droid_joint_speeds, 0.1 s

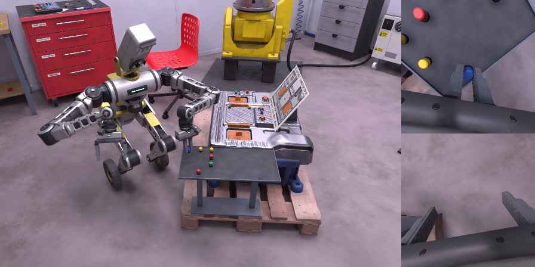R joints 63 64 -52 135 63 -109 89, 388 -283 613, 39 -23 -89, -50 -87 0, 110. L joints 77 30 -77 101 73 -95 66, 460 93 541, 14 -1 -99, -4 -100 0, 17. Torso joints 13. Base. Camera 1522 -571 1505, -67 47 -57, 58 82 -1

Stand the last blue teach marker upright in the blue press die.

[0.00, 0.00, 0.00, 0.01, 0.00, -0.01, 0.01, 0.00, -0.01, 0.42, 0.12, 0.40, 0.10, -0.11, 0.14, 1.00, 0.001, 0.000, 0.000, 0.00]
